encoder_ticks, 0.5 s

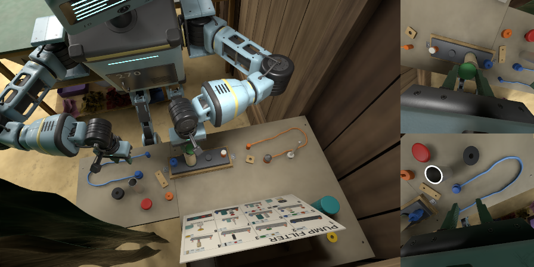R joints 113 36 -93 119 86 -88 98, 413 -122 116, 1 0 -100, -26 -97 0, 40. L joints 117 37 -87 115 -88 93 -100, 438 137 168, 1 2 -100, 3 -100 -2, 39. Torso joints 420. Base. Camera 786 148 889, -48 4 -87, 18 98 -6
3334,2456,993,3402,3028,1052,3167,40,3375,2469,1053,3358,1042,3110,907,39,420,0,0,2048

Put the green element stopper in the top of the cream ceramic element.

3333,2455,993,3402,3027,1052,3167,40,3365,2449,1049,3352,1031,3102,921,31,420,0,0,2048
